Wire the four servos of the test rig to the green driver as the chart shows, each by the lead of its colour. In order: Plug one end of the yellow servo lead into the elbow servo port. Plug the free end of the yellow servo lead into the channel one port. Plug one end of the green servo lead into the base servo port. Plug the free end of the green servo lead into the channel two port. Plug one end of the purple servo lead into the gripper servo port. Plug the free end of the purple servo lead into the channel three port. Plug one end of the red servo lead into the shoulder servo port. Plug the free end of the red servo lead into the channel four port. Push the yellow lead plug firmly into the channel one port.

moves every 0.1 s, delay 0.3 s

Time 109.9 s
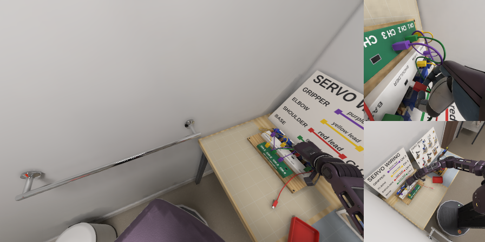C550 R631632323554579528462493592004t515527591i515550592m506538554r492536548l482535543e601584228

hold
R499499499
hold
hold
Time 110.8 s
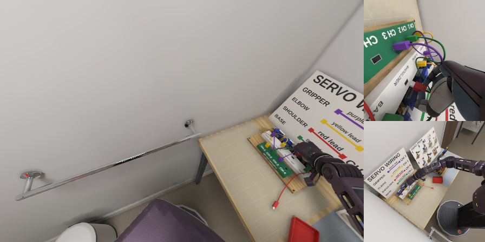C550 R631632323554579528462494592004t515527591i515550592m506537555r492535549l481534545e601584227

R497502500
R498502501
R499501502
R500501503
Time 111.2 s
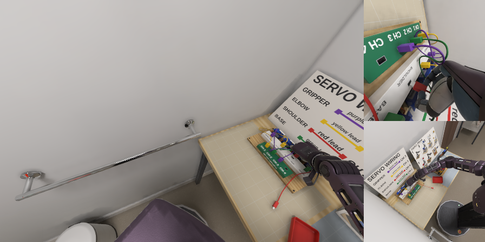C550 R630634322556580523461501592004t515527591i515550592m506537555r492535549l481534545e601583229

R500501503
R500501501
hold
R499501499
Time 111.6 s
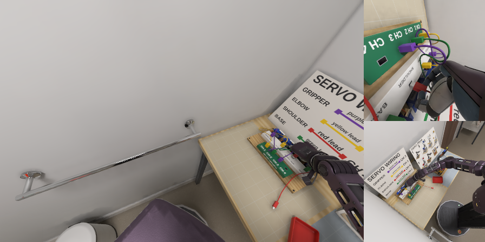C550 R630634323556580523461501592004t515527591i515550592m506537555r492535549l481534545e601584230

R499502499
R498502499
R496502498t501504499
R495501498t502505498i501495497m500501499r499500499l501501499
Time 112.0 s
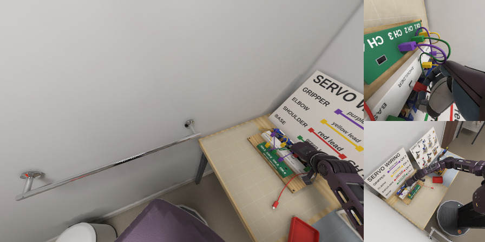C550 R630635323556580523461501592004t514527591i515550592m506537555r492535549l481534545e601584230

R494501497t502506498i501494497m500501498
R493501497500500499500i501493496r500501498
R493502497t502507497l500500499
R494503497t502508497i501492496m500500499
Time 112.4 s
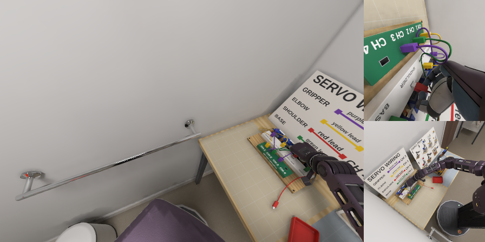C550 R630635323556580523461501592004t514527591i515550591m506537555r492535549l482534544e601584229

R495503498
hold
hold
hold
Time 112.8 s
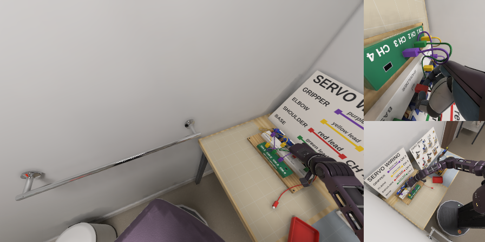C550 R628635322556579523461501592004t514527590i515550591m506538553r492536547l482535543e601585228

hold
hold
hold
R499504499t503510496i502491495
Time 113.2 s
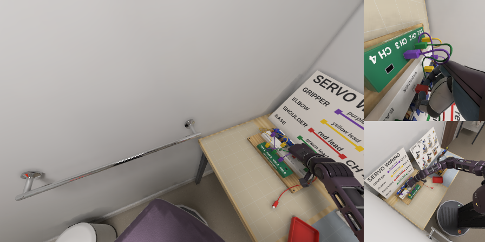C550 R628635322556579523461501592004t514527590i515550591m506538553r492536547l482535543e601585227

R499506499t503514493i503487492
R499507499t503515492i503486491
R498508500
R498509499
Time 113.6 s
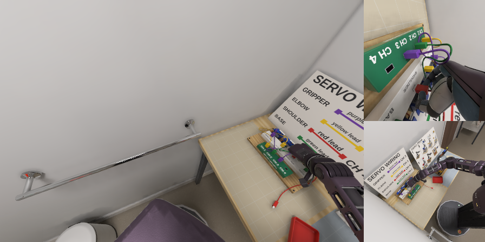C550 R628635322556579523461501592004t514527590i515550591m506538553r492536547l482535543e601585227

R499508499
hold
hold
hold
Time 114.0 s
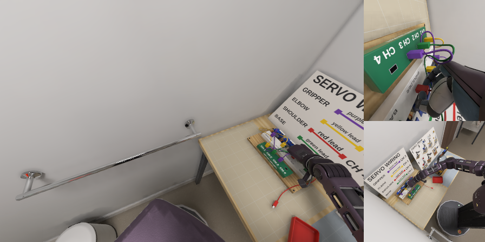C550 R628637322557579523461501592004t514527590i515550591m506538553r492536547l482535543e600586228

hold
hold
hold
hold
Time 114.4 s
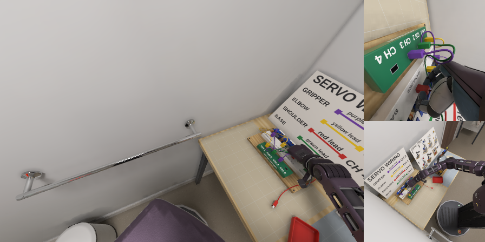C550 R628637322557579523461501592004t514527590i515550591m506538553r492536547l482535543e600586228

hold
hold
R498502500
R498499500
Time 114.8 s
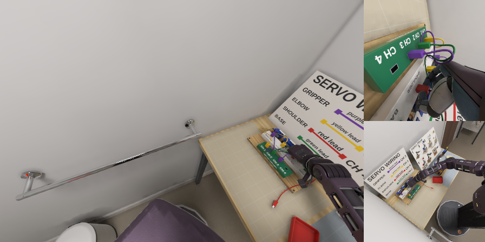C550 R628637322557579523461501592004t514527590i515550591m506538553r492536547l482535543e600586228

R498498500
R498497500
Rt502511495i502489495
Rt501510496i501491496
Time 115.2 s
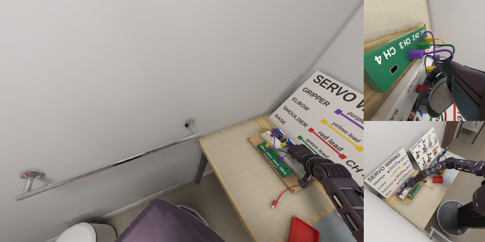C550 R627637321556579523461501592004t514527590i516550591m506538553r492536547l482535543e600586227

Rt501508496i500492496
Rt501510495i500490495
Rt501508496i501492496
hold
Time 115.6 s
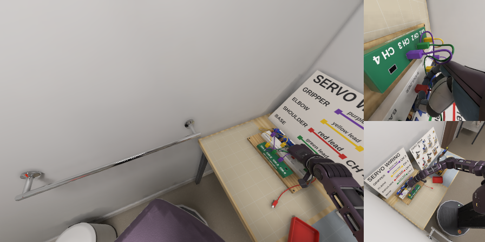C550 R627636321556579523461501592004t515527591i517549592m506538553r492536547l482535543e600586227

hold
hold
hold
Rt501509496
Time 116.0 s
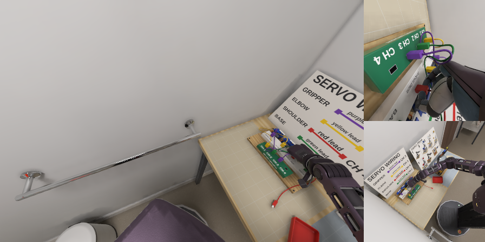C550 R627636321556579523461501592004t514527591i515549592m506538553r492536547l482535543e600586227

Rt501510495i502490495
Rt501512494i502489494
Rt502513493i503487492
Rt502515492i503486491
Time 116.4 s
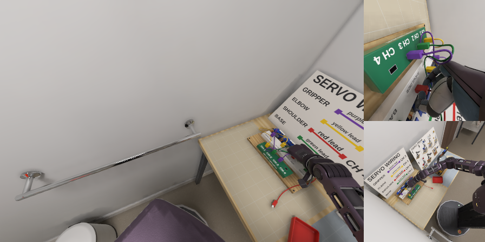C550 R627636321556579523461501592004t514527591i515549592m506538553r492536547l482535543e600586227

Rt502516491i503485490
Rt502514492i503487492
Rt502516492i503486491
Rt501511494i502489494
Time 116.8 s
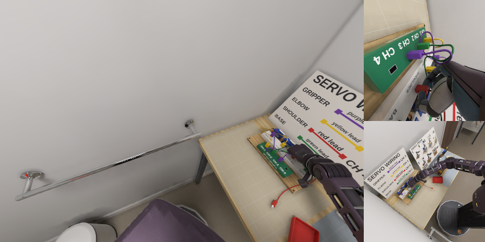C550 R627636321556579523461501592004t514527591i515549592m506538553r492536547l482535543e600586227

Rt501512494i502488493
Rt501510495i502491495
Rt501508496i498492495
Rt501510495i496491494
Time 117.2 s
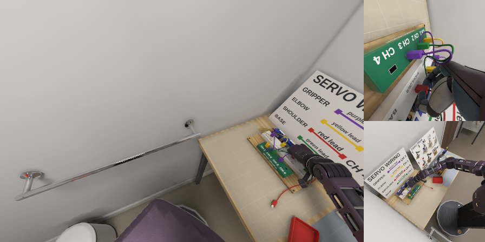C550 R627636321556579523461501592004t514527591i515549592m506538553r492536547l482535543e600586227

Rt502508497i499492496
hold
hold
hold
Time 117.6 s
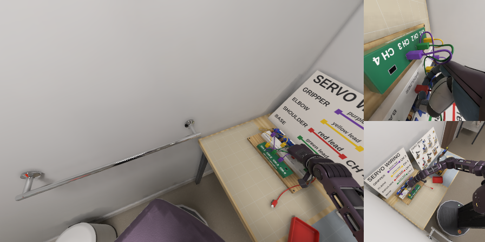C550 R627636321556579523461501592004t514527591i516549592m506538553r492536547l482535543e600586227

hold
hold
hold
hold
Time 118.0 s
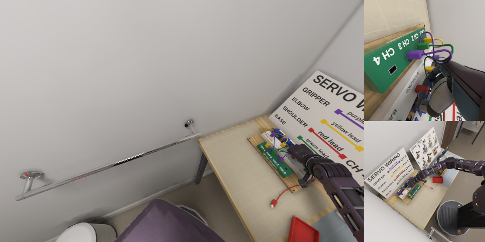C550 R627636321556579523461501592004t514527591i516549592m506538553r492536547l482535543e600586227

hold
hold
hold
hold
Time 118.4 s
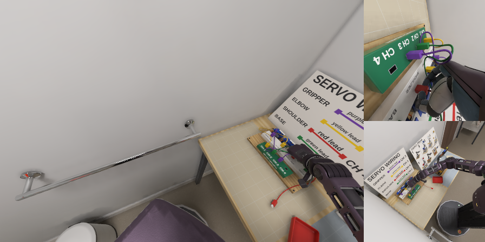C550 R627636321556579523461501592004t514527591i516549592m506538553r492536547l482535543e600586227

hold
hold
hold
hold
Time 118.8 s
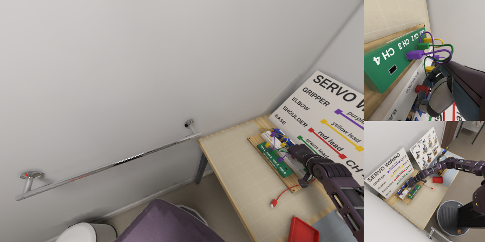C550 R627636321556579523461501592004t514527591i516549592m506538553r492536547l482535543e600586227

hold
hold
hold
hold
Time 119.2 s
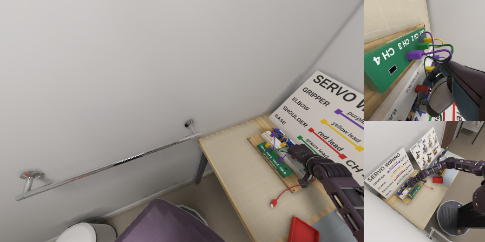C550 R627636321556579523461501592004t514527591i516549592m506538553r492536547l482535543e600586227

hold
hold
hold
hold
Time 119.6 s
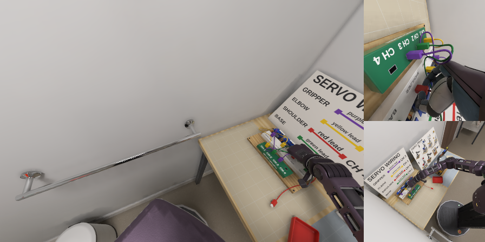C550 R627636321556579523461501592004t514527591i516549592m506538553r492536547l482535543e600586227

hold
hold
hold
hold
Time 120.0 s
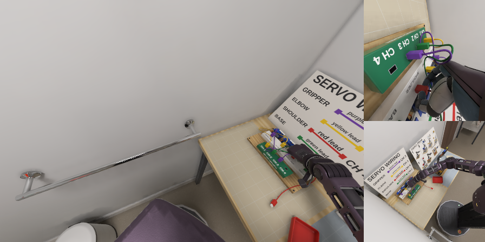C550 R627636321556579523461501592004t514527591i516549592m506538553r492536547l482535543e600586227

hold
hold
hold
hold
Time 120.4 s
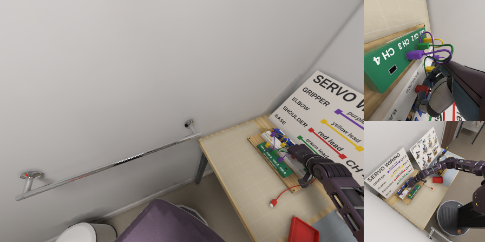C550 R627636321556579523461501592004t514527591i516549592m506538553r492536547l482535543e600586227

hold
hold
hold
hold
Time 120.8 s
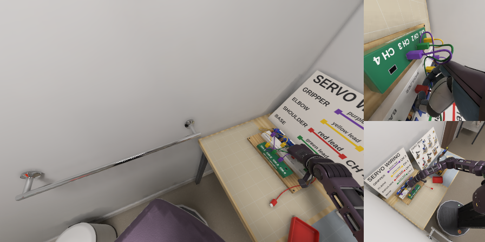C550 R627636321556579523461501592004t514527591i516549592m506538553r492536547l482535543e600586227

hold
hold
hold
hold
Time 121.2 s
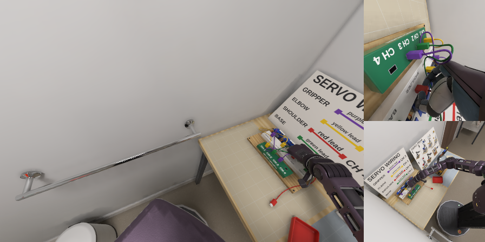C550 R627636321556579523461501592004t514527591i516549592m506538553r492536547l482535543e600586227

hold
Rt501508496
hold
hold
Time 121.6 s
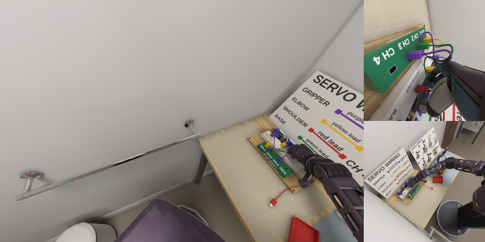C550 R627636321556579523461501592004t514527591i516549592m506538553r492536547l482535543e600586227

hold
hold
hold
hold
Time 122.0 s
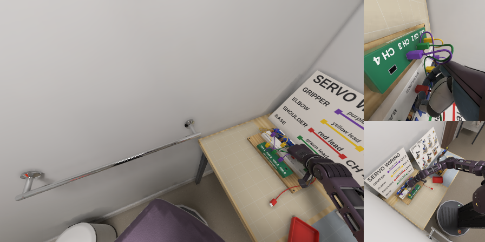C550 R627636321556579523461501592004t514527591i516549592m506538553r492536547l482535543e600586227

hold
hold
hold
Rt501506497i501494497
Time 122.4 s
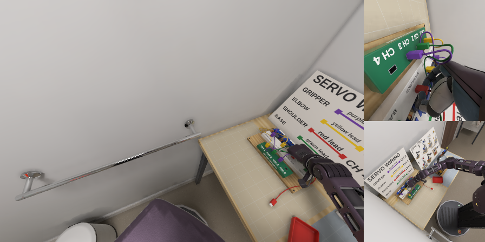C550 R627636321556579523461501592004t514527591i516549592m506538553r492536547l482535543e600586227

Rt500502499i500498499
Rt500499500i500501500
Rt500496500i500504500
hold
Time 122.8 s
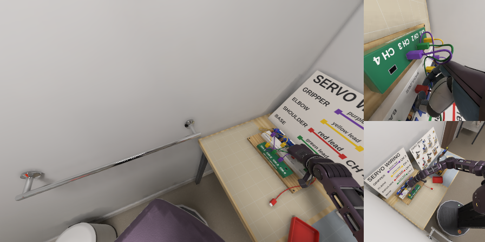C550 R627636321556579523461501592004t514527591i516549592m506538553r492536547l482535543e600586227

hold
R498498500t500501500i499502500m500499504r500500502l500499502
R497492499m500499506r500500503l500498504
R494485498t500496500i499505499m500499506r500499503l501498504
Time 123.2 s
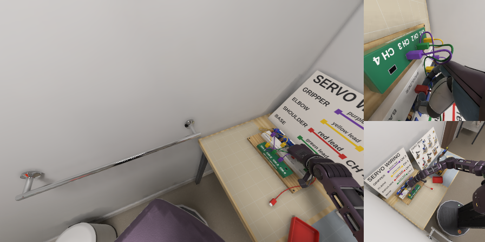C550 R627636321556579523461501592009t514524591i515553592m506538553r492536547l482535543e600586227

R492476495500499502500m500500505r500498505l500500502
R490469491499498504500r500499503l500500501
R488466484497497507500m500500502r500500503l500500501
R486467478496495510500r500500502
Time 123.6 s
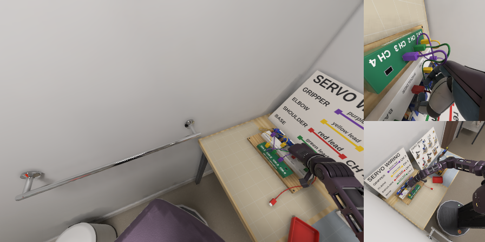C550 R626633321556579523461501592010t514524591i515555592m506537558r492536550l482533546e601585226

R483474470494494514500m500500501l500500501
R481483465492495516500l500500501e509478474
R478493461491495517500r500499501l500500501e505484472
R477500460491495518500l501500502e502490473
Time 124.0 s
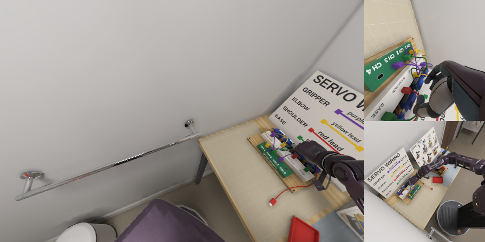C550 R621621315548585523457500590015t514520591i514558592m506536562r492535554l482533548e605578219

R477505460490496518500
R479508463490497518500
R483512469490497518500
R486517475489498518500
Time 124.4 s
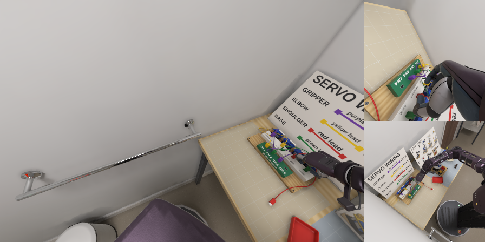C550 R613617299526595515450500587015t514520591i514559592m506537562r492534555l482533549e608572208

R489521481489498518500
R491524485489499517500
R493524487490499516500
R494522488490499515500
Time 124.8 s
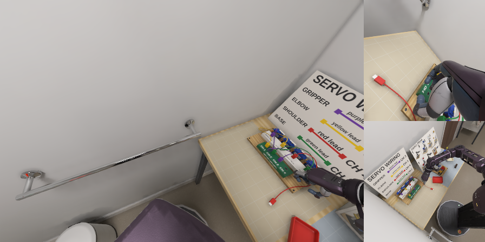C550 R605622286502600502447499585015t514520591i514559592m506537562r492533556l483533550e607571202

R495517490492500512500
R496512493494500508500
R497506496
R498501499499500501500
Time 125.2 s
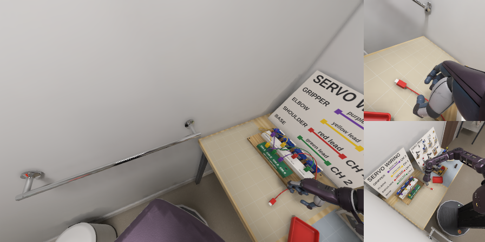C550 R602631279478597487446499584015t514520591i514559592m506537562r492533556l483533550e606576206

R499500500
hold
Rt500501500i500499500
R495503502t500503499i500498499
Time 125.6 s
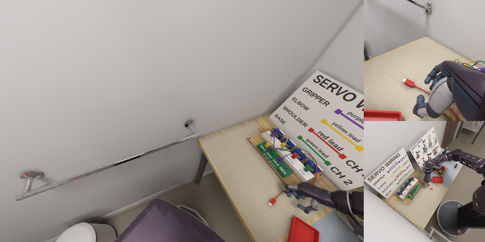C550 R601635277471594482446500584015t514520591i514559592m506537562r492533556l483533550e605578207

R488508503t501505498i501495498m500500498r500500498l500500498
R481514504t500502499i500498499m499500500r499500500l499500500
R477519506500499499500t500503499i500497499m500500499r500501499l500500499
R479521505t500499501i500500501m500500501r500500501l500500501
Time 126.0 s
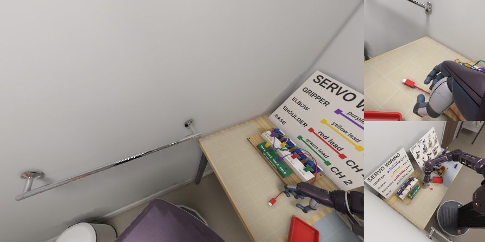C550 R599636277471594481446500584013t514521590i514557591m506537562r492533556l483533550e605578207

R486519503t500502500i500497500m500500499r500500499l500500499
R492516501t500500501i500500501m500500501r500500501l500500501
R497512501t500499500i500501501
R499508500
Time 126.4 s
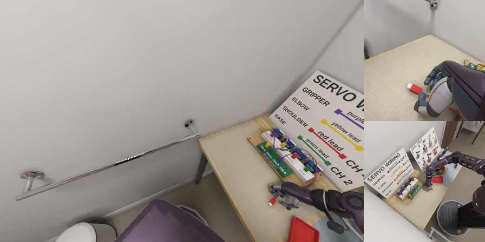C550 R592643279472594481445500584009t514524590i515555590m505536561r492534555l482533550e603582209

R499503500t500499500
hold
Rt500504501i500496501
hold
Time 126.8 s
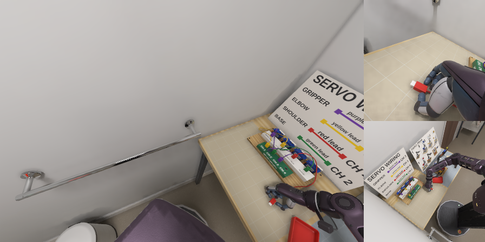C550 R591648279472594481445500584010t514523590i515555591m505536562r492534556l482533550e602585210

Rt500504500i500495500
Rt500503500i500495500
R500500500t500498499i500499499
R499496500t501501498i501497498m500500499r500500499l500500499
R499490500t501505497i501494496m500500497r500500497l501500498e504492498
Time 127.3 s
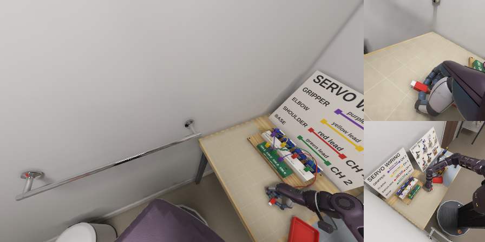C550 R591648279472594481445500584005t514526591i515551592m505536562r492534556l482533550e602585210

R499477501i501495498
R499470501t500502499i500498499m500500497l501500498
R499478500t499501500m500500497r500500498l500500498
Rt500502500r500500498l500500498
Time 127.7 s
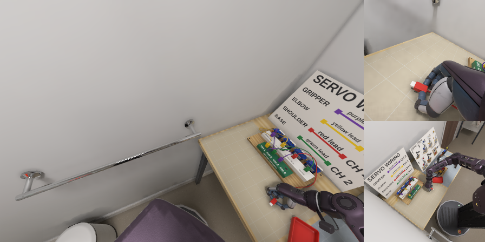C550 R591646279472594481445500584004t515526589i515550591m505537561r492534555l482533549e602584209

Rt500501500m500500498r500500498l500500498
Rt500503499i500497499m500501498r500501498l500501498
hold
hold
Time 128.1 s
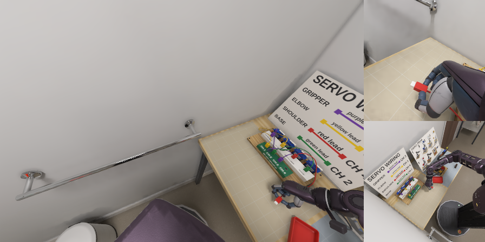C550 R591638279472594481445500584004t514526590i515550591m505537557r492534552l482533547e604580207

R501497502502501497500
R502494504504502494500
R504490506506503491500
R505488508508503488500
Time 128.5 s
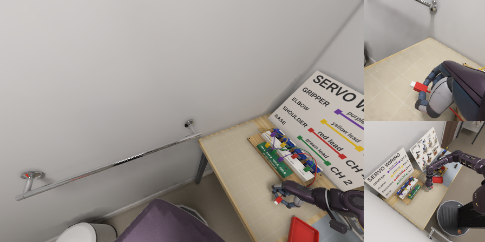C550 R591638279472594481445500584005t514526590i515550591m505538555r492535550l482534545e604580207

R507486509509504486500
R507486509509504485500
R507486509509504485500
R507486510509504484500
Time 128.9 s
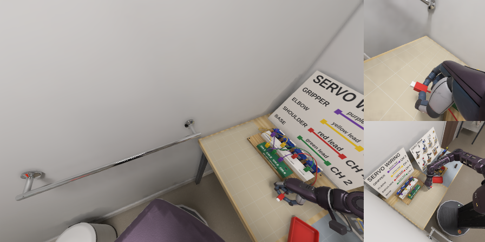C550 R593635282483598490448500586005t514526590i515550591m505538555r492535550l482534545e605578204

R508486513509504484500
R511487515509504484500
R514489518510504485500
R516490520511504485500
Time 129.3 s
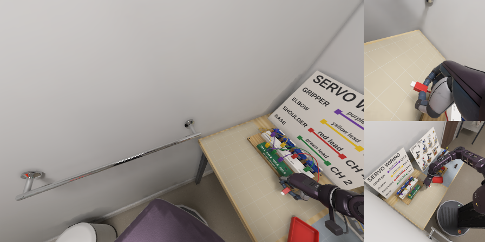C550 R597629286504600503453499588005t514526590i515549591m505538555r492535550l482534545e606575200

R518491522512503485500t501504499i501496499
R518493523512503485500t501505499r499501499
R518498522512504486500t501505498i501495498m500500499l500501499
R517503521512505486500t501506498i501494497m500500498r500501498
